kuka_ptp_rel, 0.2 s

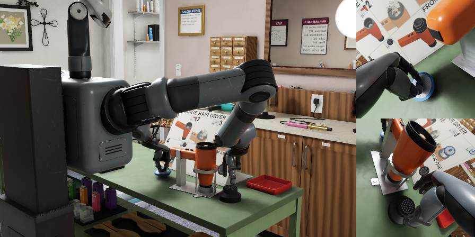R joints 91 77 -117 118 70 -17 25, 544 -180 906, 0 0 -100, 70 72 0, 70, tips 17 3 124, 28 90 125, 6 90 124, -13 40 67. L joints 73 69 -91 106 -136 47 -104, 554 176 863, 5 0 -100, -100 1 -5, 2, tips 17 -32 123, 24 -55 125, 6 -45 63, -14 -43 56. Torso joints 659. Base. Camera -611 -954 1373, 73 66 -18, 67 -75 0

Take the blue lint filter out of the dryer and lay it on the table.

R: PTP_REL {A1 -0.09, A2 0.06, A3 0.04, A4 0.08, A5 -0.22, A6 0.00, A7 0.15}
R: GRIP(70.1)
L: PTP_REL {A1 -1.12, A2 -1.10, A3 -0.20, A4 -0.90, A5 -1.67, A6 -0.41, A7 1.05}
L: GRIP(0.5)
